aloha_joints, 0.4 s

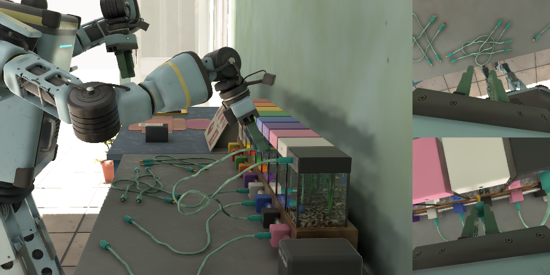R joints 76 43 -50 86 54 -85 31, 621 -327 1044, 46 0 -89, 0 -100 0, 12. L joints 126 46 -81 141 109 -89 70, 279 144 1173, 19 -9 -98, -45 -89 0, 30. Torso joints 498. Base. Camera 419 -1527 1294, 6 98 -19, 100 -6 1
[2.191, 0.801, -1.408, 2.462, 1.897, -1.558, 1.229, 0.27, 1.321, 0.749, -0.867, 1.499, 0.942, -1.487, 0.533, 0.11, 0.498, 0.000, 0.000, 0.000]

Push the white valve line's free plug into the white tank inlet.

[2.191, 0.801, -1.408, 2.461, 1.897, -1.558, 1.228, 0.27, 1.321, 0.750, -0.867, 1.498, 0.938, -1.481, 0.531, 0.00, 0.498, 0.000, 0.000, 0.000]
